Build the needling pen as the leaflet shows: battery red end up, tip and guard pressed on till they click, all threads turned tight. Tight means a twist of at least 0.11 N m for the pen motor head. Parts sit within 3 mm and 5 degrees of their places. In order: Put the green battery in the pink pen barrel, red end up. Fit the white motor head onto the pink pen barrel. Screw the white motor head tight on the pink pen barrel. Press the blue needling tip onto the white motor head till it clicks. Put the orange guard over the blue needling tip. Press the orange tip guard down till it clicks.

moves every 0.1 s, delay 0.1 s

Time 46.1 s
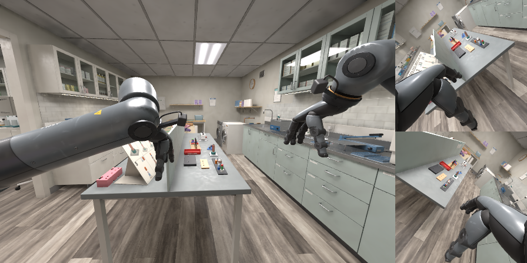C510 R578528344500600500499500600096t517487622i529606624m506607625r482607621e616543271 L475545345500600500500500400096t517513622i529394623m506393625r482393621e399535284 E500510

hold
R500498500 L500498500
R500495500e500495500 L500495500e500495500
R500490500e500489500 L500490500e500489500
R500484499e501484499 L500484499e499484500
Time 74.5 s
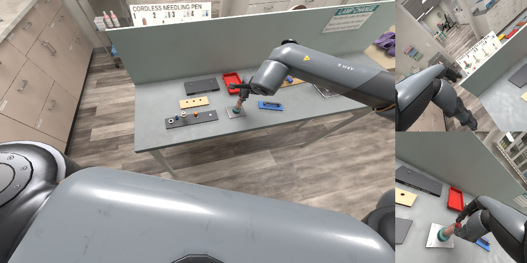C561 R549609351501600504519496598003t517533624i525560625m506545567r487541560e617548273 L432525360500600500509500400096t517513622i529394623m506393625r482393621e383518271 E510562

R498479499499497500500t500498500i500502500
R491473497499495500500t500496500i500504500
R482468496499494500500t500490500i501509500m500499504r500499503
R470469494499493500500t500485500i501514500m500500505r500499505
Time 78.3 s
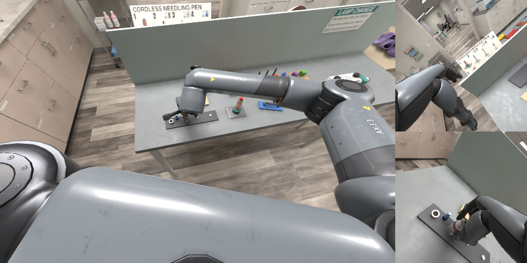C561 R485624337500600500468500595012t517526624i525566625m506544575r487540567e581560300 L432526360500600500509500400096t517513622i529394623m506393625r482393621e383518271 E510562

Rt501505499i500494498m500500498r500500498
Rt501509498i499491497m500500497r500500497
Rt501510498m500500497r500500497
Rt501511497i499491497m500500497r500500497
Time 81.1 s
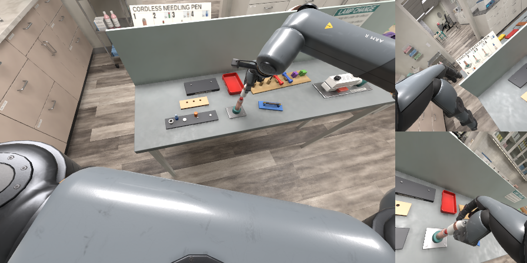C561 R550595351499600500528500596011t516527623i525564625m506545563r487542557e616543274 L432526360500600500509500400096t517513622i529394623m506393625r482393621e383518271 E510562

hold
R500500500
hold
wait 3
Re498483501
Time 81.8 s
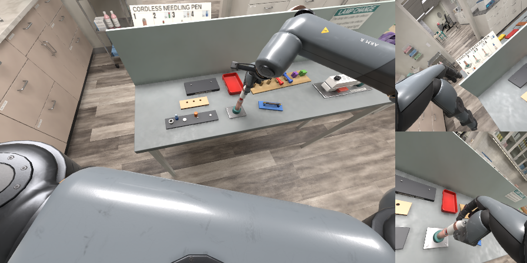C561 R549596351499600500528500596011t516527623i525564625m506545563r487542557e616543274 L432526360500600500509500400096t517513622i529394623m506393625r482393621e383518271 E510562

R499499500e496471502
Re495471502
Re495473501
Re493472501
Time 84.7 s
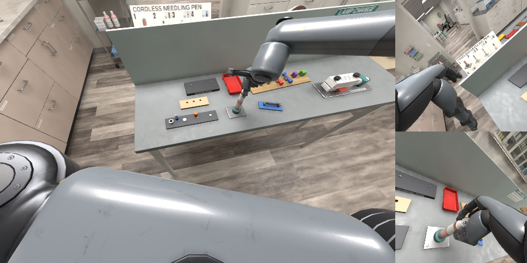C561 R549602351502600499529500596010t516527624i525564625m506545563r486543556e607516279 L432526360500600500509500400096t517513622i529394623m506393625r482393621e383518271 E510562

R500503499500517500500
R500503499500533500500
R499503498500547501500t504513497e469500528
R500501498500553500500
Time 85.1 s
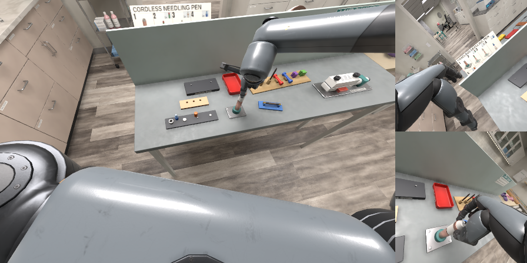C561 R549603351501600498568501574010t516527624i525564625m506545563r486543556e599516287 L432526360500600500509500400096t517513622i529394623m506393625r482393621e383518271 E510562

R500501498500554500500
R500501497500554500500
R499501497500554500500
R499501497500555501500e477519517
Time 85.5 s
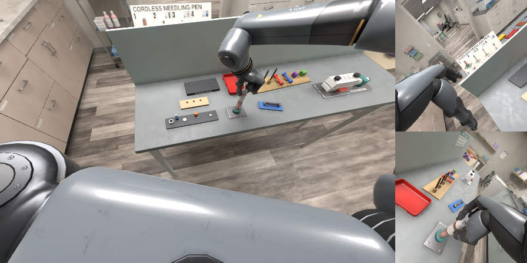C561 R549603351500600498600500502010t517527624i525564625m506545563r486543556e586522297 L432526360500600500509500400096t517513622i529394623m506393625r482393621e383518271 E510562

R498502496500555501500e477512513
R498501497499554501500e479508510
R498501497499554501500
R498502497500554501500
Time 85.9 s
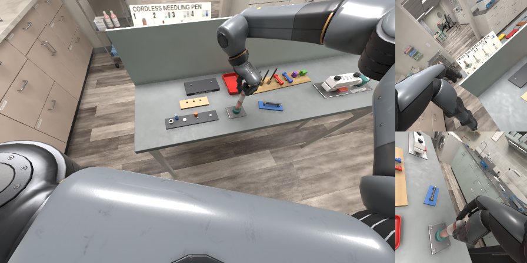C561 R549602350498600499570501429011t518527624i525564625m506545563r486543556e578528301 L432526360500600500509500400096t517513622i529394623m506393625r482393621e383518270 E510562

R497502498500554501500
R497502498500554501500
R497502498500554501500e519513494
R497502499500554501500
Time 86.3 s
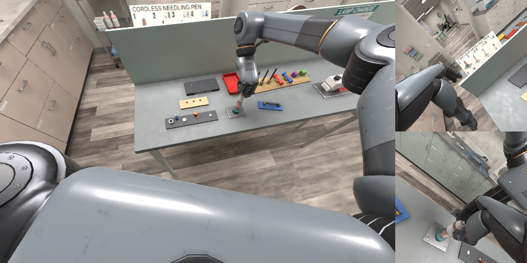C561 R548602351498600501497501400011t518526624i525562625m506545563r486543556e583535301 L432526360500600500509500400096t517513622i529394623m506393625r482393621e383518270 E510562

R498502500500554502500
R498502500501555502500
R498502500501554501500
R499502500500547501500
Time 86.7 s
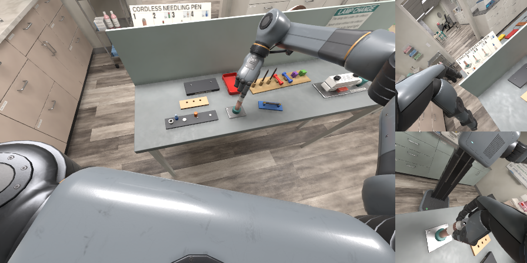C561 R548602351500600503426502433011t517526624i525562625m506545563r486543556e598537293 L432526360500600500509500400096t517513622i529394623m506393625r482393621e383518271 E510562

R499502500500538502500t501511497i499492497
R499502500500522502500t501504499i500497499
R499502500500507501500t501500500i500501500
R499502501499500500500t501499500i500502500
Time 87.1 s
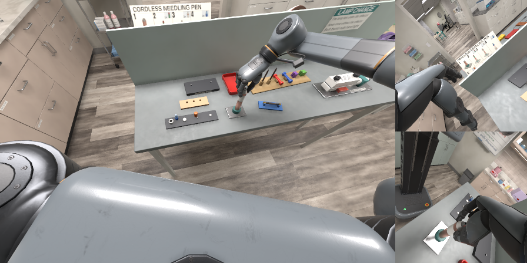C561 R548602352500600503407501462012t516525624i525562624m506545563r486543556e605536287 L432525360500600500509500400096t517513622i529394623m506393625r482393621e383518271 E510562

R499501502498497500500t501499500i500502500
R499500501498487500500t501498500i500503500
R500500500499475500500t501495500i501507500m500500502r500499502
R499500499500461499500t500497500m500500506r500499505
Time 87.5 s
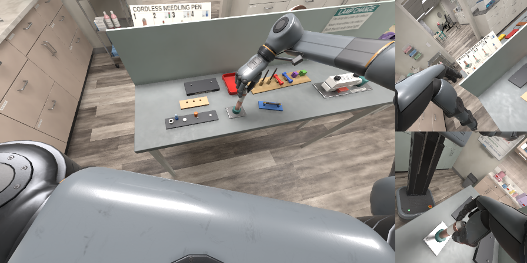C561 R548603352500600500414500450016t517522624i525565624m506545563r486543556e602537289 L432526360500600500509500400096t517513622i529394623m506393625r482393621e383518271 E510562

R498499499500452499500t500499500r500499506
R498499499499448499500t499502500m500500506r500499505
R499499498499447499500t500502500m500500505r500499505
R500499498500447499500m500499505r500499504
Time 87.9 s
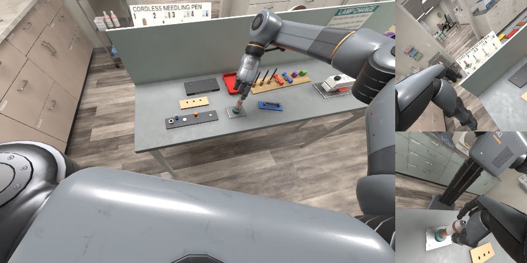C561 R547603351500600500467500406020t517521624i526571624m506545570r487541563e589538298 L432526360500600500509500400096t517513622i529394623m506393625r482393621e383518271 E510562

R501499498500447499500m500499504r500499503
R501499498500447499500e482479504
R501499498500447498500r500500501e485471501
R501499499500447498500
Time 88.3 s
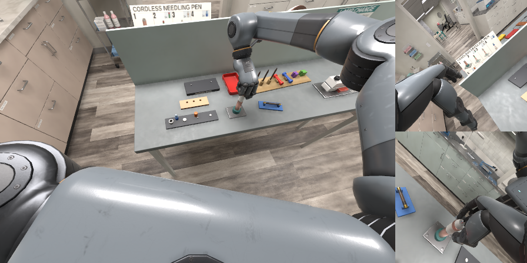C561 R548603350500600500553500415019t517521624i526571624m506544575r487540566e577529302 L432526360500600500509500400096t517513622i529394623m506393625r482393621e383518271 E510562

R501499499500447499500
R502499499500447500500e507473490
R503499500499448499500
R502499500499448499500
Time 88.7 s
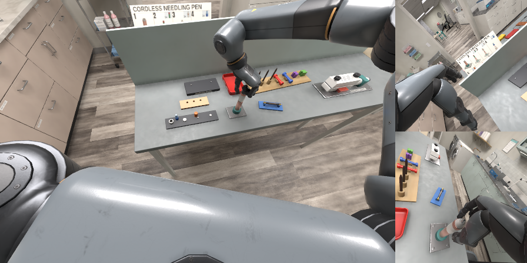C561 R549603350500600500598500479019t517521624i526571624m506544575r487540567e579518298 L432526360500600500509500400096t517513622i529394623m506393625r482393621e383518271 E510562

R502499501500448499500
R502500501500448500500
R502500501499448500500
R501500501500447499500
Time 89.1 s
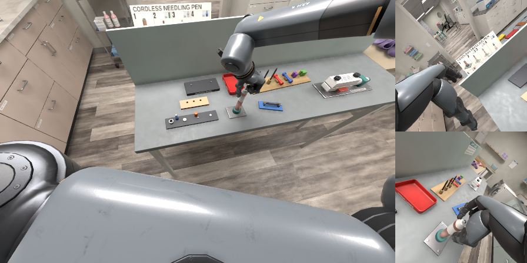C561 R549603350500600500583500555019t517521624i526571624m506544575r487540567e591511290 L432526360500600500509500400096t517513622i529394623m506393625r482393621e383518271 E510562

R501500501500449499500t500504500i500499501
R501500501500455499500t500506500i500497501
R501500501500464500500i500496500
R501500501500479500500t500505500i500493500
